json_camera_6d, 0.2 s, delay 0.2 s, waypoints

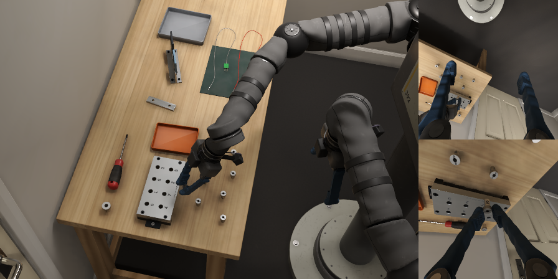R -72 133 1563, -46 60 66, 32 80 -51, 16. L 280 86 1326, -2 53 85, 14 84 -53, 124. Camera 2292, 2 -54 -84
{"right": {"position": [-0.072, 0.133, 1.563], "rotation": [0.829, 0.019, 0.559, 0.322, 0.801, -0.505], "gripper": 0.016}, "left": {"position": [0.280, 0.086, 1.326], "rotation": [0.990, -0.103, 0.093, 0.137, 0.839, -0.526], "gripper": 0.124}}

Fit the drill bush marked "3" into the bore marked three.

{"right": {"position": [-0.140, 0.073, 1.607], "rotation": [0.832, 0.027, 0.555, 0.311, 0.805, -0.506], "gripper": 0.006}, "left": {"position": [0.279, 0.086, 1.326], "rotation": [0.990, -0.103, 0.093, 0.137, 0.839, -0.527], "gripper": 0.124}}
